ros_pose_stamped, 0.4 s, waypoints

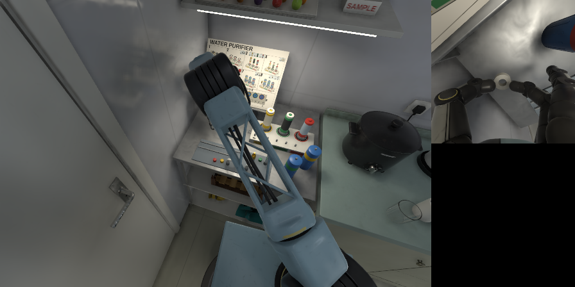R 764 469 875, 0 0 -100, -65 -76 0, 25, tips 0 -26 158, 30 96 176, 0 22 160, -30 96 176. Base. Camera 11 223 1674, 57 15 -81, 25 -97 0
pose: {position: {x: 0.7643, y: 0.4692, z: 0.8747}, orientation: {x: -0.939, y: 0.344, z: -0.001, w: 0.002}}
gripper: {position: 0.0251}
thumb: {thumb_x: 0.0000, thumb_y: -0.0265, thumb_z: 0.1578}
index: {index_x: 0.0303, index_y: 0.0964, index_z: 0.1758}
middle: {middle_x: 0.0000, middle_y: 0.0219, middle_z: 0.1605}
ring: {ring_x: -0.0303, ring_y: 0.0963, ring_z: 0.1759}
base: {forward: 0.0000, left: 0.0000, turn_left: 0.000}

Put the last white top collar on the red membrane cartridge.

pose: {position: {x: 0.7300, y: 0.4067, z: 0.9383}, orientation: {x: -0.939, y: 0.344, z: 0.002, w: -0.006}}
gripper: {position: 0.0102}
thumb: {thumb_x: 0.0000, thumb_y: -0.0201, thumb_z: 0.1551}
index: {index_x: 0.0303, index_y: 0.0955, index_z: 0.1763}
middle: {middle_x: 0.0000, middle_y: 0.0114, middle_z: 0.1555}
ring: {ring_x: -0.0303, ring_y: 0.0961, ring_z: 0.1760}
base: {forward: 0.0002, left: 0.0000, turn_left: 0.000}
